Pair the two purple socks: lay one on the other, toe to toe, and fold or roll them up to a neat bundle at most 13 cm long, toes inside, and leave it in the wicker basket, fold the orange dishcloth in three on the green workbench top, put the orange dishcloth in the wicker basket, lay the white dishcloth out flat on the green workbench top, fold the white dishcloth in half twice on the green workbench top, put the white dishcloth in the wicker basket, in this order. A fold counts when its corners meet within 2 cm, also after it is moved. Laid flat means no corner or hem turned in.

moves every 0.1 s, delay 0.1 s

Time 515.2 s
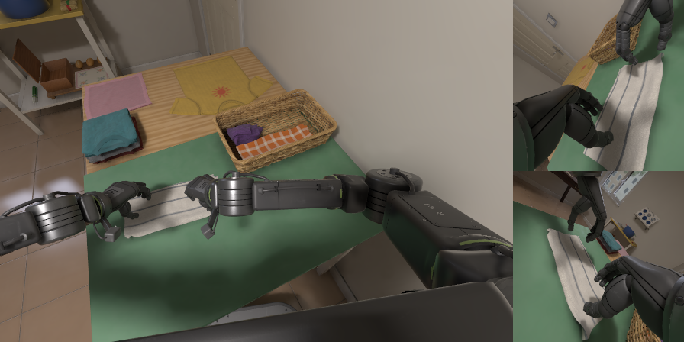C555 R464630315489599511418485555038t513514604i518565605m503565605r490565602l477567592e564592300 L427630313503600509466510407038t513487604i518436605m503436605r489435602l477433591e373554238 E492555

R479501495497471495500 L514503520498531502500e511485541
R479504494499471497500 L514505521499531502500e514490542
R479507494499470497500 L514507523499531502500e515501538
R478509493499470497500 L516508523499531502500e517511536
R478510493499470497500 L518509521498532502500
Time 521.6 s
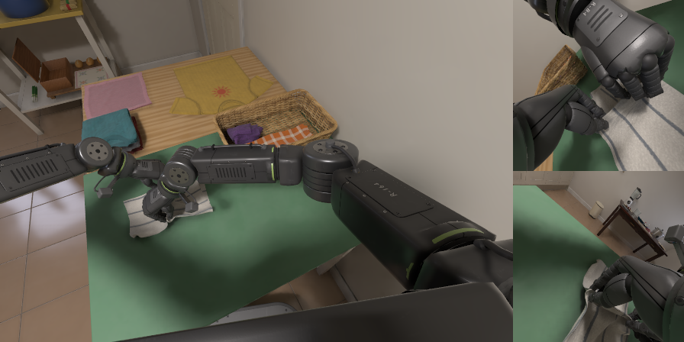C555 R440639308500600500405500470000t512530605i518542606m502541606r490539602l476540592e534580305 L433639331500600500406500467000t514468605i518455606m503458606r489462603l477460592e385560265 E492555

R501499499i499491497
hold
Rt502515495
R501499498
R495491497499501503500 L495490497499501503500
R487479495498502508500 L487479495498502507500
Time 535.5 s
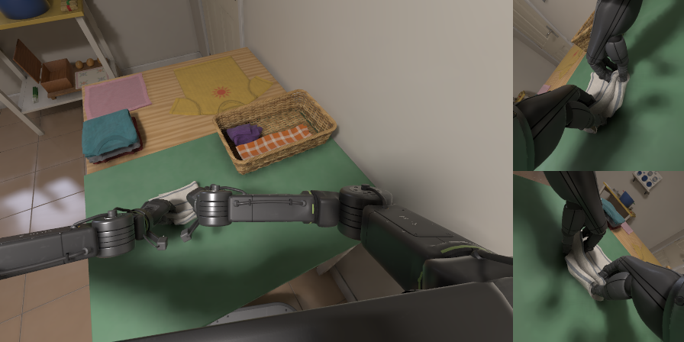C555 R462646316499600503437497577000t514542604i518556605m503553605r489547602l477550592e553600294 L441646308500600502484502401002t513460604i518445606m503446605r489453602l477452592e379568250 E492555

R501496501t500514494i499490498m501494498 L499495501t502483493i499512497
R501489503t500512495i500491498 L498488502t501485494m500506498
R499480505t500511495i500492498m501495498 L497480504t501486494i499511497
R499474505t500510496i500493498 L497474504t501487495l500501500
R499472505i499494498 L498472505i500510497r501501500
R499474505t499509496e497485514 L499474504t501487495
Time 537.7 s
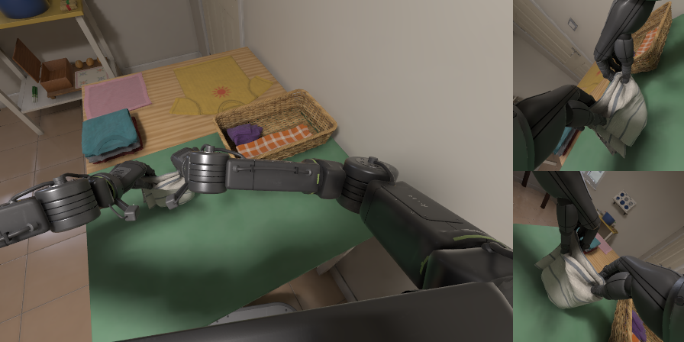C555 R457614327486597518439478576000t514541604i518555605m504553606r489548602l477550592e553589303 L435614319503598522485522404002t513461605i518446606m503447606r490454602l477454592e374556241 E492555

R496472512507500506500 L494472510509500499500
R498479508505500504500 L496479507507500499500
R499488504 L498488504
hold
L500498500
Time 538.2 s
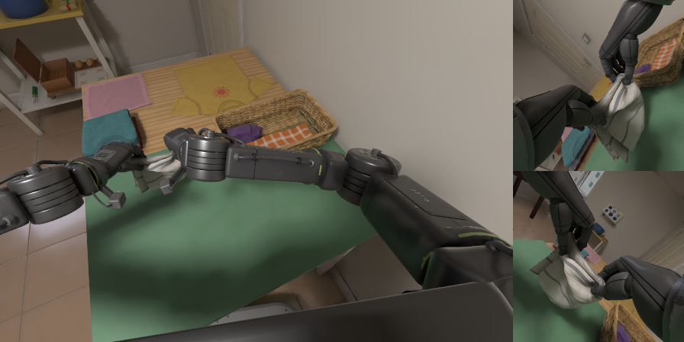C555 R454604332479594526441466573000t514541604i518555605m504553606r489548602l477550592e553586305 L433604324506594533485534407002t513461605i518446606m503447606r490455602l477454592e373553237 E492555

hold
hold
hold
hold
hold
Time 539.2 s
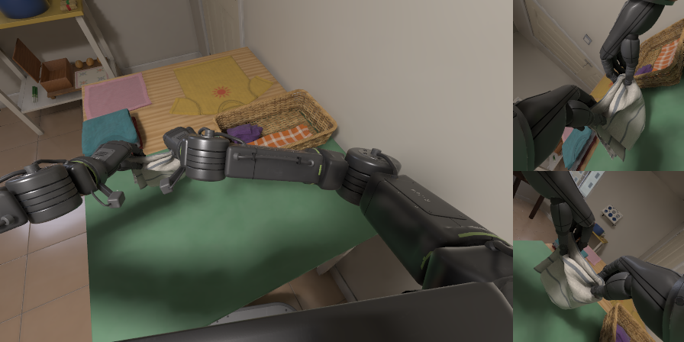C555 R454604332479594526441466573000t514541604i518555605m504553606r489548602l477550592e552586305 L433603324506594534485534407002t513461605i518446606m503447606r490455602l477454592e373553237 E492555

hold
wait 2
R498508507501500501500 L497509506
R494519514502500502500 L494519513501500500500
R492530518 L492531517502500500500e504510514
R494536515 L493536514
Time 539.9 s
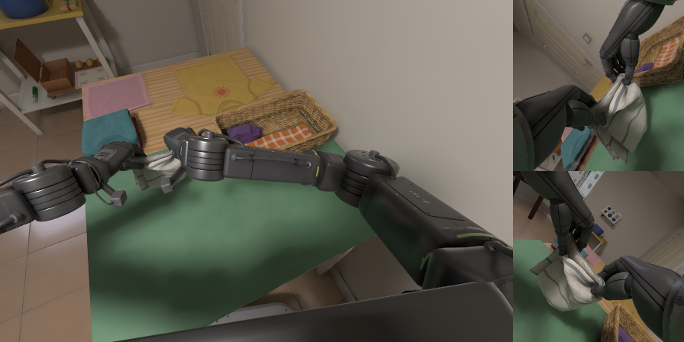C555 R453607335478594527441465573000t514541604i518555605m504553606r489548602l477550592e552587304 L431607327506594534485535407002t513461605i518446606m503447606r490455602l477454592e373554239 E492555

R501536500498500498500 L500536500498500501500
R508533484495500496500e504510494 L509533484493500502500
R514530471492500494500 L515530472490499502500
R517529467491500493500 L517528467488500502500
R517530467490500492500 L517529468487500502500
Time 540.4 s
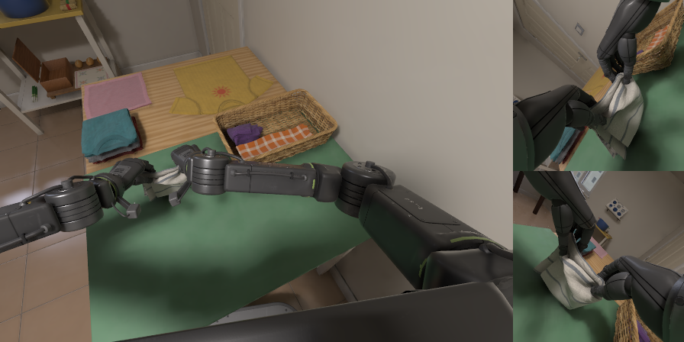C555 R454621332482596522440471575000t514541604i518555605m504552606r489548602l477550592e552591301 L433621324504596528485528405002t513461605i517446606m503447606r490455602l477454592e375559242 E492555

R515531469490500492500 L516531469487500502500
R513532472490500492500 L514533472487500502500e506509512
R512533476490500492500 L513533475488500502500
R510532480491500493500 L511531480490500502500
R509529484493500494500 L509528484491500502500
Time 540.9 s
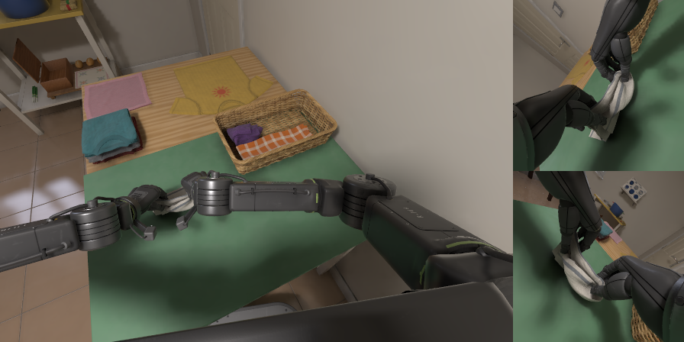C555 R460635319493599508438489577000t514541604i518555605m504552606r489548602l477550592e554596297 L439635312502599510485510402002t513461605i518446606m503447606r490455602l477454592e376563246 E492555

R507524488495500496500 L507524488493500501500
R505519491497500497500e500503497 L505520491495500501500
R503512494 L503513494
R502506497499500499500
hold
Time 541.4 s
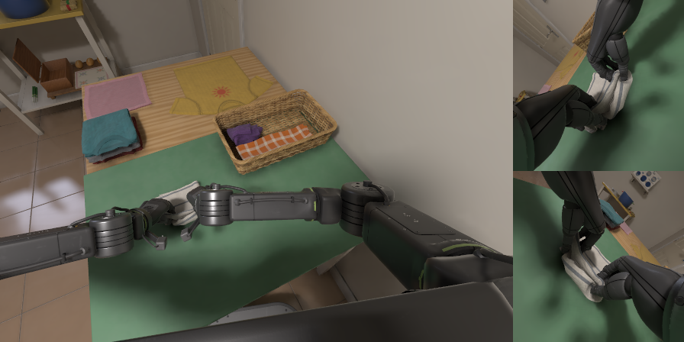C555 R462644315498600502437497578000t514541604i518555605m504552606r489548602l477550592e554599295 L441644307500600502484502401002t513461605i518446606m503447606r490455602l477454592e378567249 E492555

hold
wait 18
R502498498t499506498m500497499 L500499498t500489496l500499500
R503498497t499497500i500499499m500501499r500505501l500505500 L500499497t500499499i500504498m500500499r500495500l499494501
R504499496t498483501i500505500m500507500r500510501l499511500 L499499495t499514500i500496499m500494499r500489500l499489501
R504499496t498476501i500508500m500510500r501511500l499513500 L499499495t499522499i500491499m500490499r500486500l500486500
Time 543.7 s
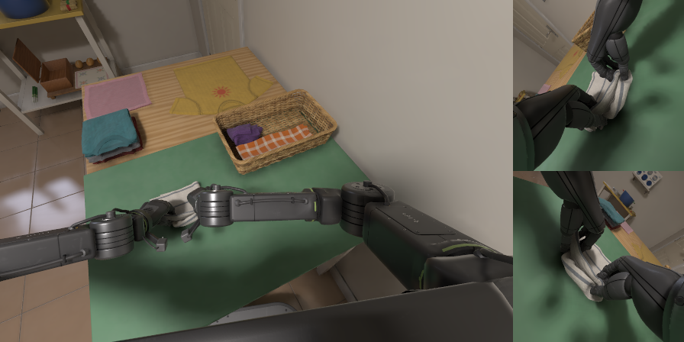C555 R463644314499600502437498578001t515540604i518555605m504553605r489550602l477552592e554599295 L441645307500600502484502401003t513462605i518446606m503447606r490452602l476450592e378567249 E492555

R504499496t498476500i499508500r500510500l500510500 L500498495t499523499i500490500m500490500r500490500
R503499496t499486499i500504500r500507499 L501498495t500514499i500494500m500494500r500492500l501492499
R503499497t500495499i500501500r500504500 L501499496t500505500m500498500r500495500
R503499496 L501499496
R503499496 L500499496
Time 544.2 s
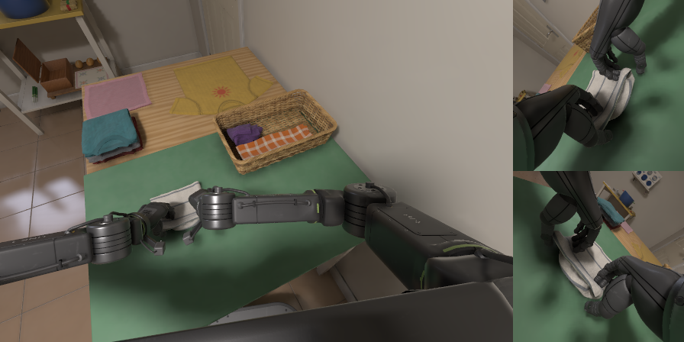C555 R464644313499600502437498578034t512516604i518563605m503562606r489563602l476564592e556599295 L440644305500600502484502401035t513484604i518437605m503437605r489438602l477436592e378567247 E492555

R503499496 L500499496
R503499497 L500499496
R503498498 L501498496
R503491499 L500491497
R503483501500499501500 L499483498
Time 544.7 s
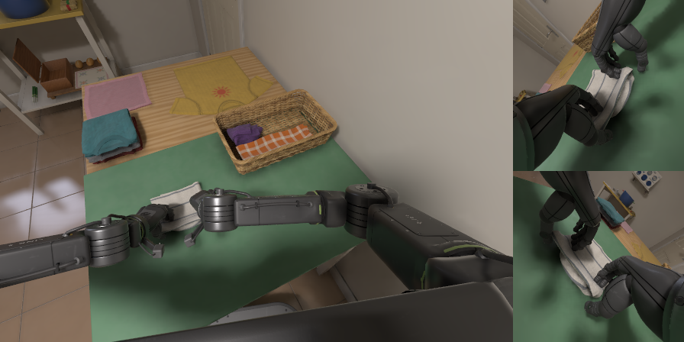C555 R465644312499600502437498578034t512516604i518563605m503563606r490563602l476564592e557600294 L440644303500600502484502401034t513484605i518437605m503437605r489437602l477436592e377567246 E492555

R506477508501495501500 L494477499501503500500
R510476515501491501500 L490476499502505500500
R513478519502489502500 L487478500502507499500
R513481519502490502500 L487481499502507499500
R510487513501493501500 L491487500
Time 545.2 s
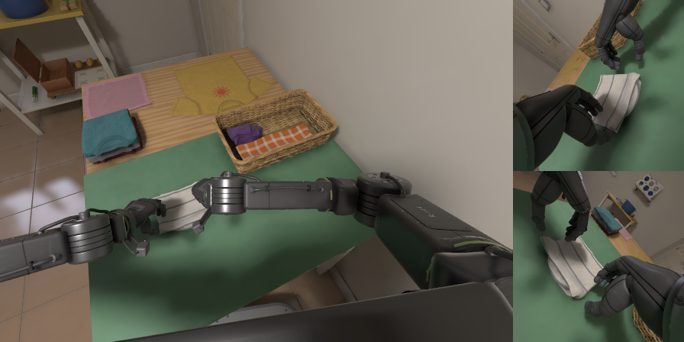C555 R468635317497600503430496571034t512516604i518563605m503562606r490563602l476564592e561595298 L436635304501600504479504402034t513484605i518437605m503437605r489437602l477436592e375561241 E492555

hold
hold
hold
hold
R494503499502502507500 L510503499506497498500
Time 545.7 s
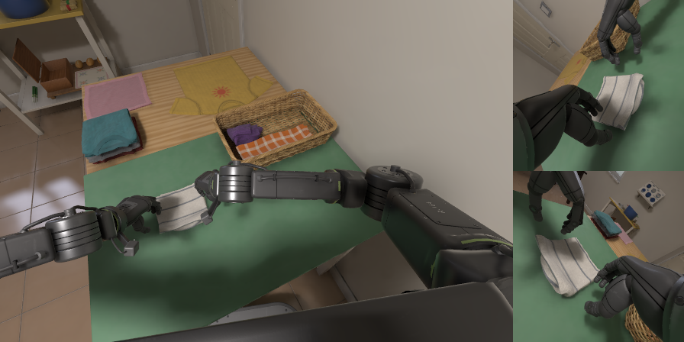C555 R469633319496600503427495568034t512516604i518563605m503562606r490563602l476564592e564592299 L435633304502600505476505403034t513484605i518437605m503437605r489437602l477436592e374559237 E492555

R488506499503504514500 L520506500512494496500
R482508499504506519500 L528508500516491493500e507524510
R481508499504506520500 L531508501518490492500e509528513
R481509499504506520500 L531508502518490491500
R483511499504506519500e498523476 L529509503517491492500
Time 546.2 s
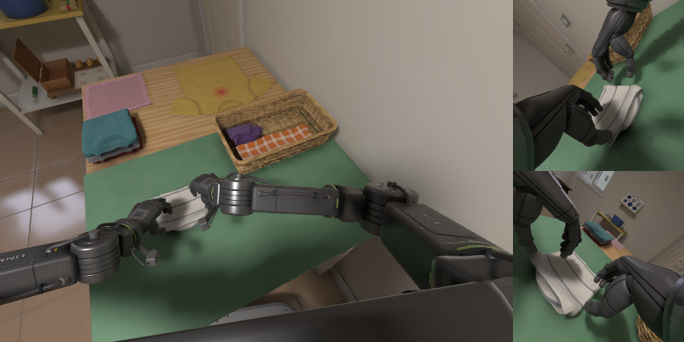C555 R463636320476597508434478572034t513516604i518563605m503562606r490563602l476564592e564598294 L443636305507597523487523404034t513484605i518437605m503437605r489437602l477436592e375565240 E492555

R488515498503504515500e498519479 L522513505513493494500
R494518498502503509500 L515517506
R499518498 L508518507
R501515499 L504515506
R501510499 L501509504501500500500
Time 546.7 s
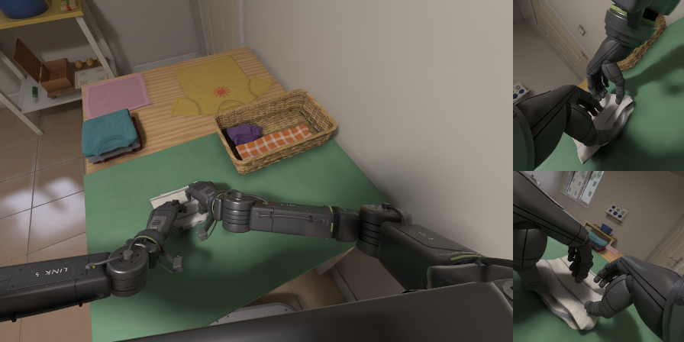C555 R458642320462592513442466574034t513516604i518563605m503562606r490563602l476564592e563606286 L450642308511592537496537407034t513484605i518437605m503437605r489437602l477436592e381577245 E492555

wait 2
Rt499499501
L500501500t500501500
Rt499498501
Rt499497501 L501498499
L502494497499500499500t500502500
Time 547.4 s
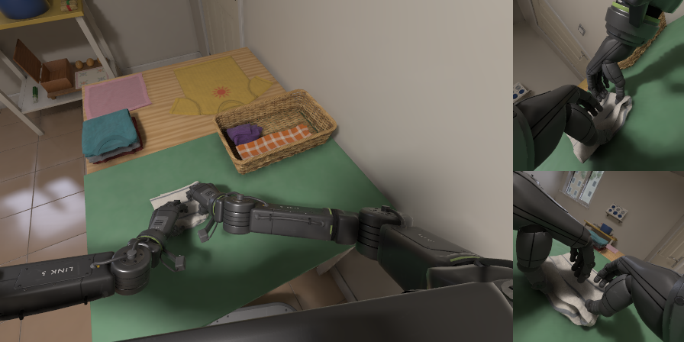C555 R458644320462591513443466574032t513518604i518563605m503562606r490563602l476564592e563607286 L450644309511592537496538408033t513483604i518437605m503437605r489437602l477436592e381578246 E492555

L505493497
Rt499496500 L509495498t500501500
L509500500
L507505502
Rt499495500 L504507502
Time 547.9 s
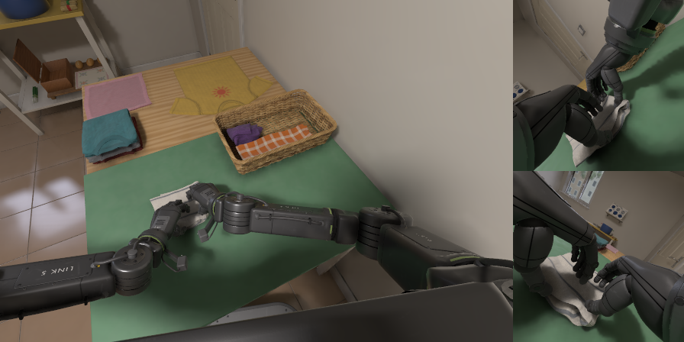C555 R458643320462592513443466574032t513517604i518563605m503562606r490563602l476564592e563607286 L453642308512592536497537407035t512484604i518437605m503437605r489437602l477436592e382579246 E492555

hold
hold
Rt498495501 L500501500
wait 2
R503501501
R505501502t498494500
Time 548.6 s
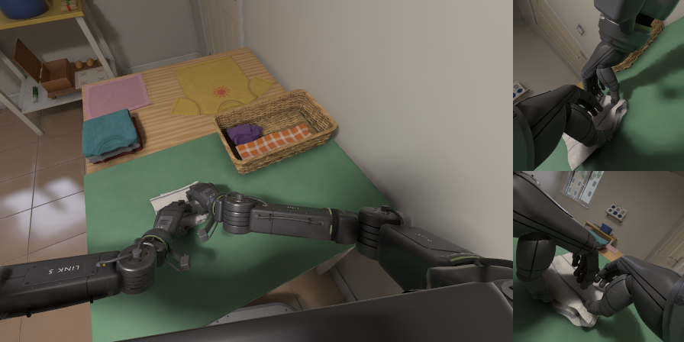C555 R458643320462591513443466574033t513517605i518563605m503562606r490563602l476564592e563607286 L453644309512592536497537407034t512483604i518437605m503437605r489437602l477436592e383580247 E492555

R507501503t498494500
R508501503
R508501503 L501502500t500502501
R508501502
hold
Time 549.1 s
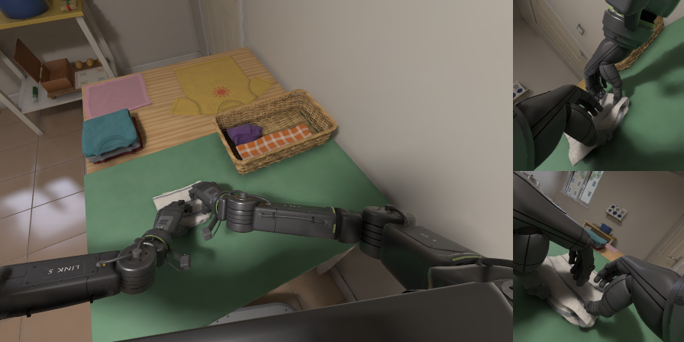C555 R460643321462591513443465574034t514516604i518563605m503562606r490563602l476564592e565606286 L453644309512592536497537407033t513483604i518437605m503437605r489437602l477436592e383580247 E492555

Rt496495500
Lt500504500
Rt496496500
Lt499505500
Lt499506501
Rt496496500 L501498497
Rt495496500 L501493493501501501500
L498491488502504501500t499506501
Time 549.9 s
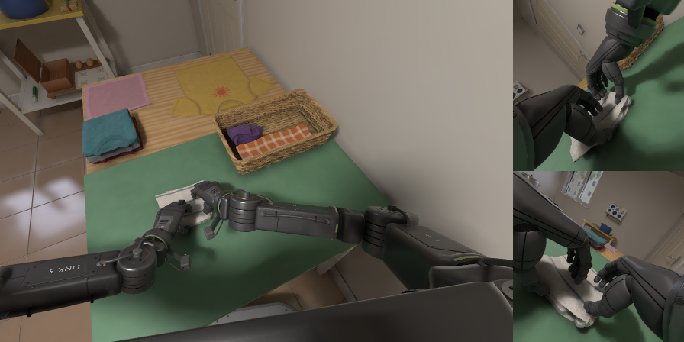C555 R461643321461591513443465574034t514515604i518563605m503562606r490563602l476564592e566606286 L453644309512592536497537407033t513483604i518437605m503437605r489437602l477436592e383580247 E492555

L493492484504509501500t500502500
L487495483505513501500t500498499
Rt496497501 L482498485505516501500t500497499
L480500489504516501500
L480501493503515501500t500498500
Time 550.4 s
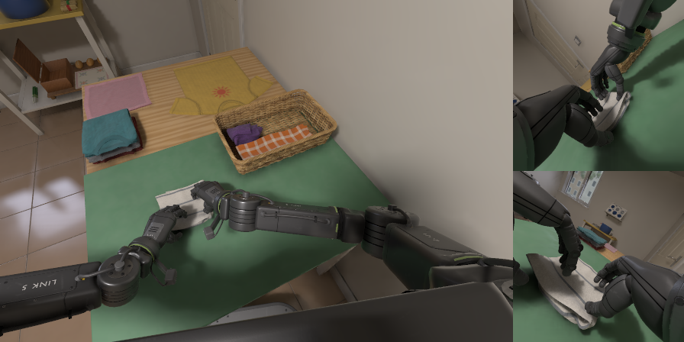C555 R461643321462591513443466574034t512516604i518563605m503562606r490563602l476564592e566606286 L450641303516591539484542410036t512486605i518437605m503437605r489437602l477436592e378575240 E492555

Rt497496500 L484501496502512501500
Rt498496500 L491501498
hold
hold
hold
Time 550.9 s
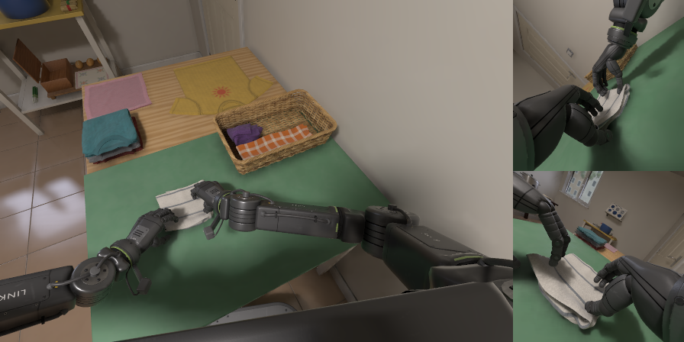C555 R461643321462591513443466574034t512516605i518563605m503562606r490563602l476564592e566606286 L444642301521590539470544415034t512484604i518437605m503437605r489437602l477436592e375569234 E492555

Rt498497499 L501499503501497500500
L501499506502495499500
L502499509503493499500e503506509
Rt499497500 L503499511503493499500
L503499511
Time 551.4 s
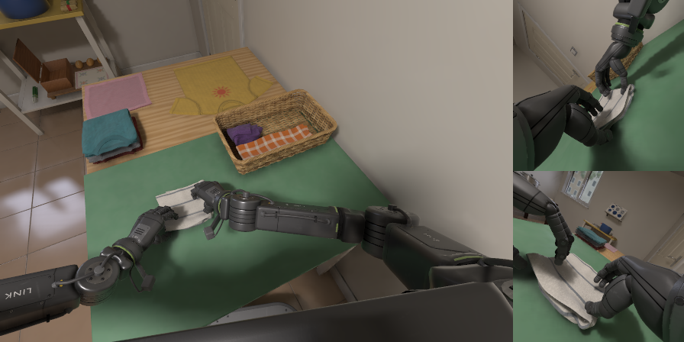C555 R461643321462591513443466574034t512516604i518563605m503562606r490563602l476564592e566606286 L444641304520589542475546415034t512484604i518437605m503437605r489437602l477436592e376570235 E492555

L503499511
R501501500 L503500511
L503502510
L503505507
L502507504
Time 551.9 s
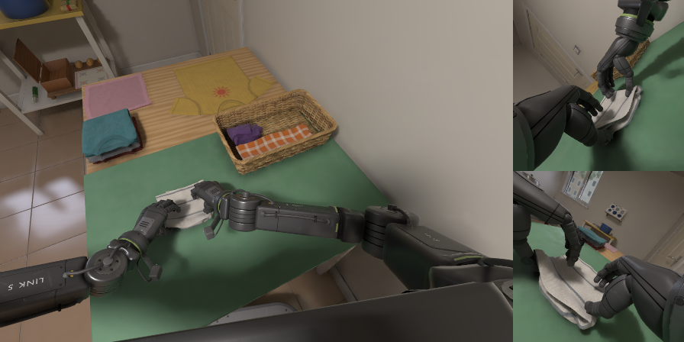C555 R461643321462591513443466574034t512515604i518563605m503562606r490563602l476564592e566606286 L445642309519588544478547415034t512484604i518437605m503437605r489437602l477436592e377572239 E492555

hold
Rt499498501
hold
Lt500502500
hold
Lt500503500
L501501500
R501501500 L501503500
Lt501503501
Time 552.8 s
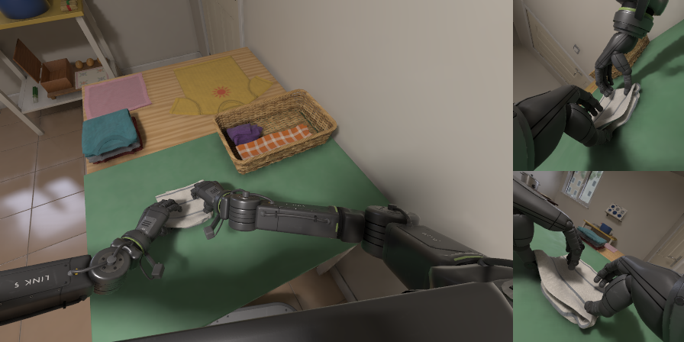C555 R461643321462591513443466574034t513516605i518563605m503562606r490563602l476564592e566606286 L445643309518588544478547415033t512483604i518437605m503437605r489437602l477436592e378573240 E492555

L501503500t501504501
L501503500
Lt500506501
Lt500507501
Lt500508501
Lt500509501
R503501501
R505501502 Lt500510501
R507501503
R508501503 Lt500511501
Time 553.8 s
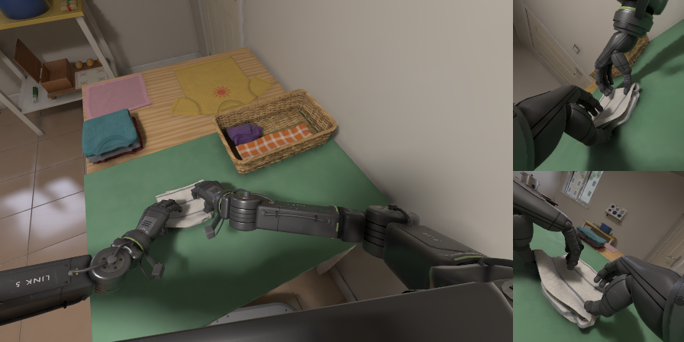C555 R461643322462591513443466574034t513516605i518563605m503562606r490563602l476564592e566606286 L445644310518588544478547414031t513481604i518437605m503437605r489437602l477436592e378574240 E492555

R508501503 Lt500512501
R507501503t497497500
Lt500513501
hold
Rt496496500
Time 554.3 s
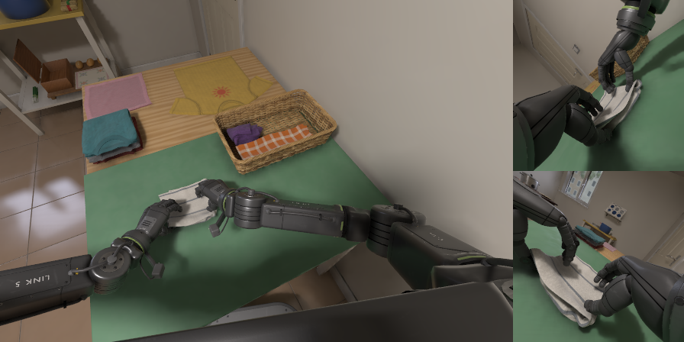C555 R464643323461591513443466574033t514517605i518563605m503562606r490563602l476564592e568605286 L445644310518588544478547414032t513482604i518437605m503437605r489437602l477436592e378574240 E492555

Lt500514501
hold
Lt500514501
R503501501 Lt500515501
R505501502
R506501503t497496500
R507501503 Lt500516501
R507501503t496495500
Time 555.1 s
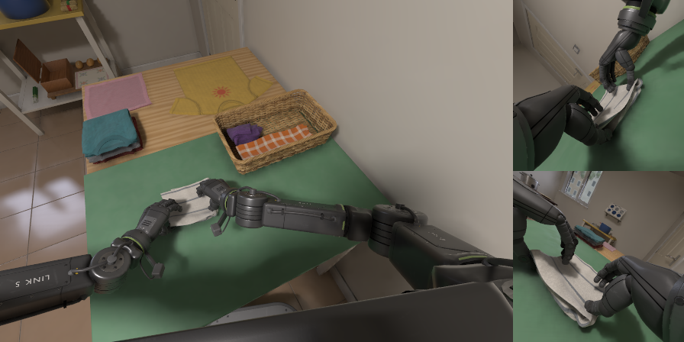C555 R465643323461591513443465574033t513517604i518563605m503562606r490563602l476564592e569605286 L445643310518588544478547415033t513482604i518437605m503437605r489437602l477436592e378574240 E492555

R507500503
R506500503 Lt500517500
hold
R503501501
Rt497496500 Lt500518500
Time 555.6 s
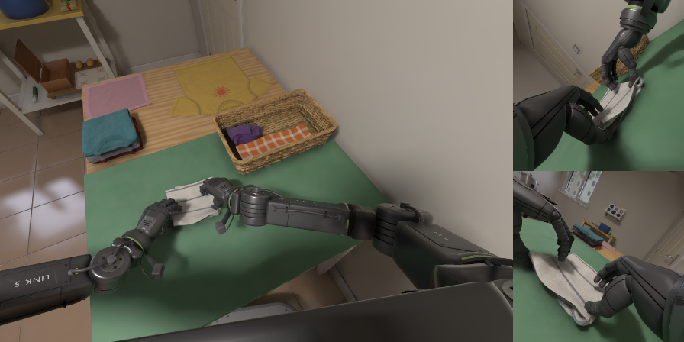C555 R467643324461591513443466574034t512516604i518563605m503562606r490563602l476564592e571604286 L445643310518588544478547415033t513482605i518437605m503437605r489437602l477436592e378573240 E492555

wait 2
L500500497500499500500t500518500
L499496494
L498495489
L497496483
L496498480t499507499
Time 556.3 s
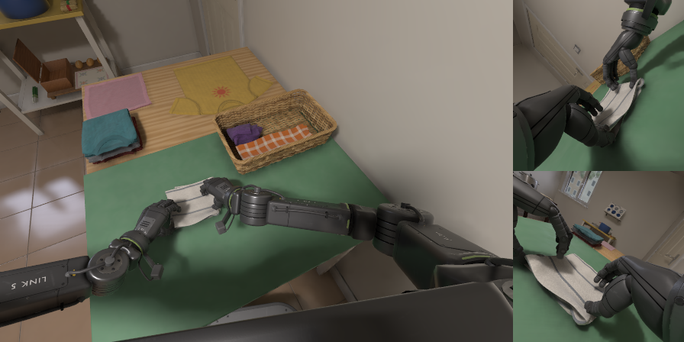C555 R467643324461591513443466574034t513516604i518563605m503562606r490563602l476564592e571604286 L445642308518588544479547414042t514492605i518437605m503437605r489437602l477436592e377573239 E492555

R501499500 L496497480t499501499
R501493501 L493489490495498502500t499497499
R500485502e501492509 L491479501490497504500t499492500
R498481504500499500500 L490476514486495506500t500489500
R496482507499499499500t502502500 L491479522483494506500t500491500
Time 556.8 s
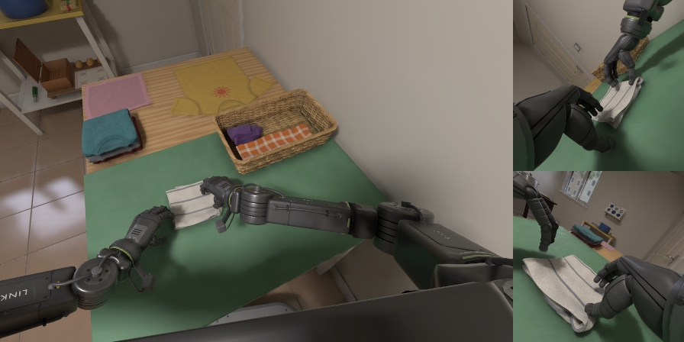C555 R467641325462591513443466574037t510513604i518563605m503562606r490563602l476564592e572603287 L442639303516590540480543412044t512494604i518437605m503437605r489437602l477436592e375568234 E492555

R494487510498499498500t503503500 L492488529482494507500t500494500e502487529
R493490512498499498500t503504500 L492495534482494508500t500497500
R493493513498498498500 L493499537482493508500
R493494514498498498500 L493500538482493508500
R493495514498498498500 L494502536482493508500
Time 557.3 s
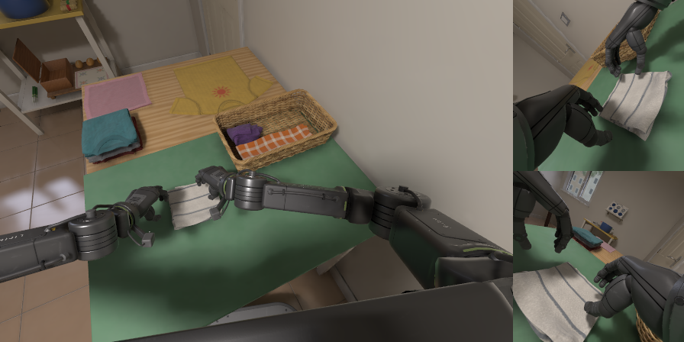C555 R465636329464593510441469574034t513516604i518563605m503562606r490563602l476564592e569599293 L437634314503598517485518403035t512485604i518437605m503437605r489437602l477436592e376563245 E492555

R493497515498499498500 L495503535482493508500
R492499519498499499500 L497507532484494508500
R490502523 L499510530486495506500e522496541
R491505524 L500512524488496505500
R492507522 L501512519491497504500
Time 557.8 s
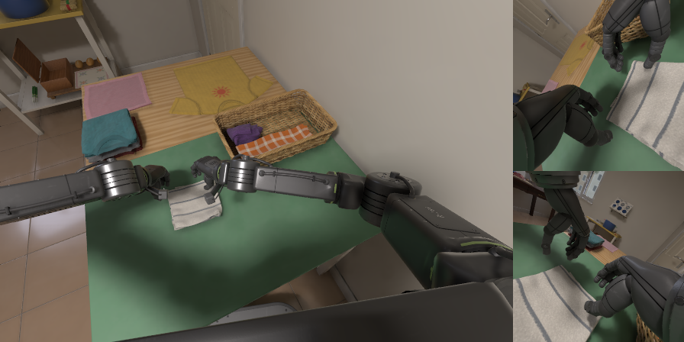C555 R461635336466594506438472574034t513516604i518563605m503562606r490563602l476564592e564594298 L435637328492599492493491401035t512484604i518437605m503437605r489437602l477436592e383561263 E492555

R495505514 L502508511
R498502507 L502504505498499502500
hold
hold
hold
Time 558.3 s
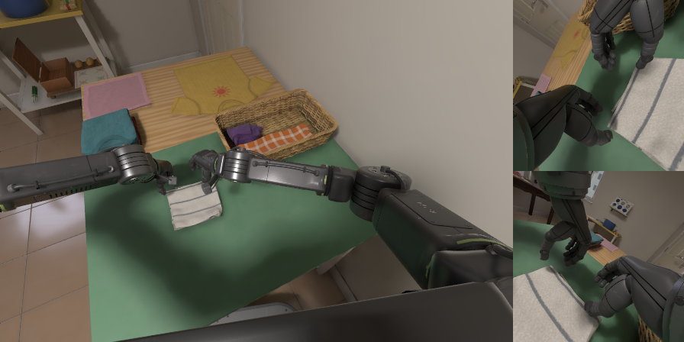C555 R458637342466594506438472574034t513516604i518563605m503562606r490563602l476564592e560593299 L435640333489598483497483402035t512484604i518437605m503437605r489437602l477436592e388561270 E492555

R501504499 L503502499
R500509500 L505504498500501502500
R500512500 L506506497
R500512501 L507507496500501503500
R500511500 L506507496
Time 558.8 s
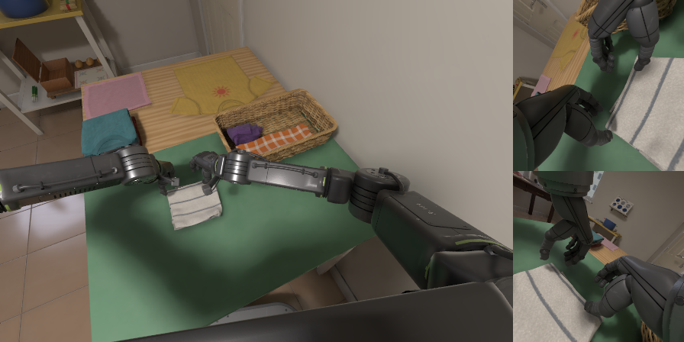C555 R458640342466594506438472574034t513516604i518563605m503562606r490563602l476564592e559594299 L436641333487598483496483402035t512484604i518437605m503437605r489437602l477436592e389562271 E492555

R500510500e496501499 L506505496
R501507499e497500500 L504503497
hold
hold
R501501500t500499500
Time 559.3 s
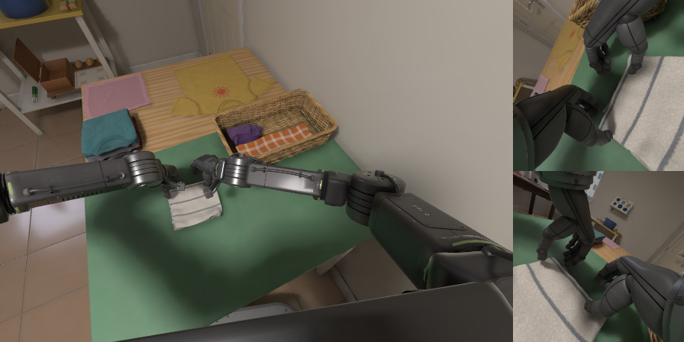C555 R458643342465594506438472574033t513517604i518563605m503562606r490563602l476564592e558595298 L438644332486598483496483402035t512484604i518437605m503437605r489437602l477436592e390563272 E492555

hold
Rt499498500
L500500499
R500501500500501500500t499498501 L500503498
L501504498
hold
R501501500 L501501499
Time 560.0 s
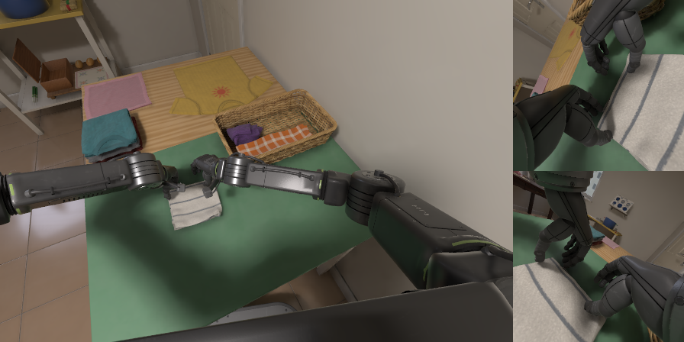C555 R458643343466594506439473574034t513516605i518563605m503562606r490563602l476564592e557595298 L437645332486598484496483402035t512484604i517437605m503437605r489437602l477436592e390564272 E492555

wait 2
R503501501t499498500 Li501500500
R505501502
R506501502 L501502499
R507501503 L501502498i500500501
R508501503
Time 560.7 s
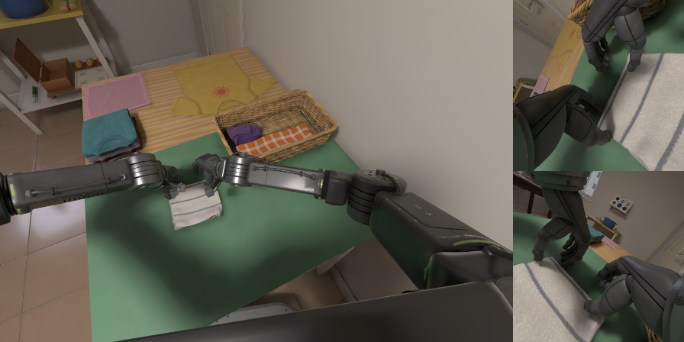C555 R459643343466594506439473574033t514517605i518563605m503562606r490563602l476564592e558594299 L438645332486598484496483401034t512484604i518438605m503437605r489437602l477436592e391564272 E492555

R508501503t497497500
R506500502
hold
Rt497497500 Li501499500
hold
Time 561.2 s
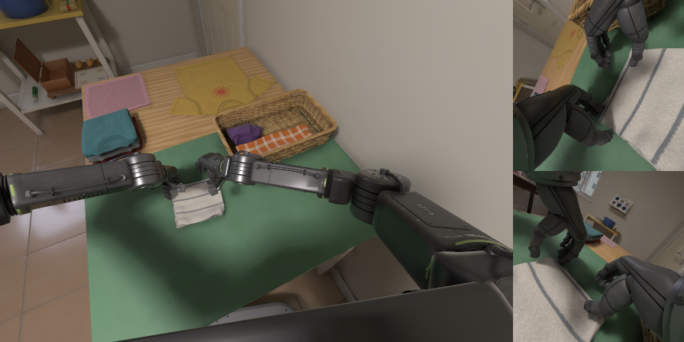C555 R461643344466594506439473574034t513516605i518563605m503562606r490563602l476564592e560594299 L438645332486598484496484401034t512484604i517438605m503437605r489437602l477436592e390564272 E492555

Rt497497500
hold
R502501500 L501501499
L501497500498500501500
L503494501i501499500
L506493502
L509495502
L510500501i499500500
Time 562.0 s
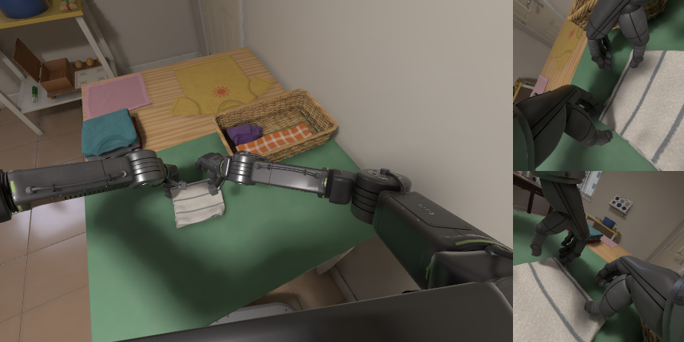C555 R461643344466594506439473574034t513516604i518563605m503562606r490563602l476564592e560594299 L438643332485597483496482402035t512484604i518437605m503437605r489437602l477436592e391563273 E492555

L508504500i499501500
L505508499
L502507499
hold
hold
